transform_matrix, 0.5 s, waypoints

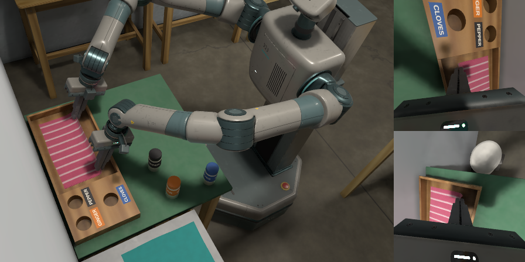R 795 -221 31, 36 0 -93, -93 0 -36, 2. L 797 10 30, 36 0 -93, 93 -1 36, 2. Camera 966 669 1212, -37 -45 -81, -86 49 13
right matrix: -0.006 -0.931 0.364 0.795 -1.000 0.005 -0.005 -0.221 0.002 -0.364 -0.931 0.031; gripper: 0.002
left matrix: 0.006 0.934 0.357 0.797 1.000 -0.007 0.000 0.010 0.002 0.357 -0.934 0.030; gripper: 0.002

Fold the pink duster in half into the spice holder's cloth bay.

right matrix: -0.006 -0.939 0.345 0.791 -1.000 0.006 -0.002 -0.222 0.000 -0.345 -0.939 0.028; gripper: 0.020
left matrix: 0.006 0.940 0.340 0.793 1.000 -0.007 0.001 0.010 0.004 0.340 -0.940 0.027; gripper: 0.020
